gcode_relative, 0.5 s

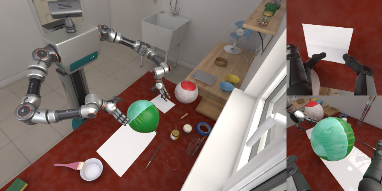R 627 -106 224, 54 65 -53, 77 -64 0, 126, tips 0 -102 125, 23 102 129, 0 102 129, -23 102 129. L 654 303 71, 17 1 -98, -97 15 -17, 45, tips 0 32 145, 23 -98 133, 0 -30 147, -23 -98 133. Base. Camera 1110 -640 1081, -39 59 -70, 80 59 5

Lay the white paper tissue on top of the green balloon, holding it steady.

T1 G91 G1 X0.6 Y0.1 Z0.2
T2 G91 G1 X-2.2 Y2.9 Z-28.6 A-0.7 B7.5 C0.0 S44.8
T2 M100 (ring) 0.0 1.0 1.0
